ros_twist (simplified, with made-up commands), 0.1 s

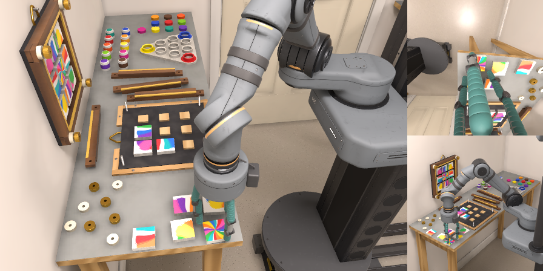R 461 258 44, -1 -1 -100, 66 75 -1, 67. Camera 544 667 700, -9 -72 -69, -99 12 0

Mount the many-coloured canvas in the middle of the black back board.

twist: {linear: {x: 0.001, y: 0.001, z: -0.004}, angular: {x: 0.00, y: 0.00, z: 0.00}}
gripper: {position: 0.067}
